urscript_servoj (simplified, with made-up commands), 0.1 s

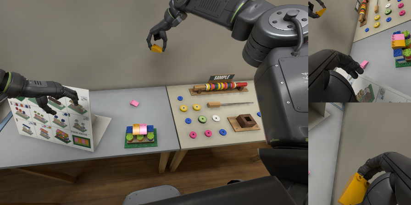R joints 111 24 -111 53 134 -63 -39, 661 -120 325, 0 0 -100, 51 86 0, 44, tips 13 10 105, 20 66 105, 5 66 105, -8 36 49, -18 35 44. L joints 133 77 -125 122 114 -56 -21, 425 238 268, 0 0 -100, -50 87 0, 54, tips 12 -6 104, 20 -73 105, 6 -73 105, -8 -34 55, -18 -33 50. Torso joints 672. Base. Head -10 50. Camera 131 -12 587, 63 -11 -77, -17 -98 0
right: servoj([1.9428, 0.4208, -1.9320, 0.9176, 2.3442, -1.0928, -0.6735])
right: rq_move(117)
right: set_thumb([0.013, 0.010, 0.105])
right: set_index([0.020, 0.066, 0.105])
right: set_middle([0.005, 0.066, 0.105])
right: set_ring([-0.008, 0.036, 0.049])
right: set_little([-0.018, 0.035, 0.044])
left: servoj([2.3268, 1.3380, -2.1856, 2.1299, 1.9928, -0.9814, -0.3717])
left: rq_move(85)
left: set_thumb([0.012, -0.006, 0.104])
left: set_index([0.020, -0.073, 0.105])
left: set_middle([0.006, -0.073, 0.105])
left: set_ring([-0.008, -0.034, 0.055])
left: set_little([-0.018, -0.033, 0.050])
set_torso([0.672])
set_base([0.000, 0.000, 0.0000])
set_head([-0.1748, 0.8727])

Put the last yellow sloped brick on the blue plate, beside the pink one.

right: servoj([2.0415, 0.5365, -2.0520, 1.2856, 2.2191, -0.8629, -0.3352])
right: rq_move(164)
right: set_thumb([0.013, 0.018, 0.104])
right: set_index([0.019, 0.061, 0.105])
right: set_middle([0.005, 0.063, 0.104])
right: set_ring([-0.009, 0.035, 0.049])
left: servoj([2.3284, 1.3402, -2.1852, 2.1324, 1.9916, -0.9825, -0.3701])
left: rq_move(84)
set_base([0.000, 0.000, -0.0001])
